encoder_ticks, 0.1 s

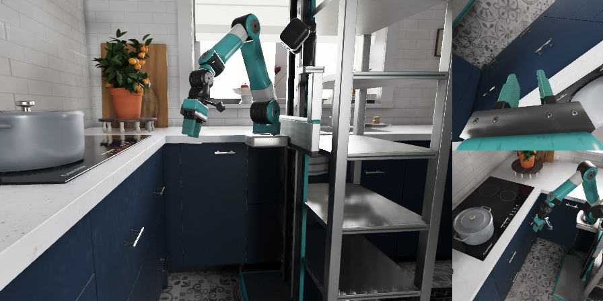R joints -40 16 122 -2 23 67, 555 181 979, 21 23 -95, 40 87 29, 34. Torso joints 643. Camera 503 1078 1066, -7 -98 -16, -100 8 0
1588,2232,3440,2025,2314,2808,34,643

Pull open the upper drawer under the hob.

1560,2341,3398,2058,2244,2577,34,643
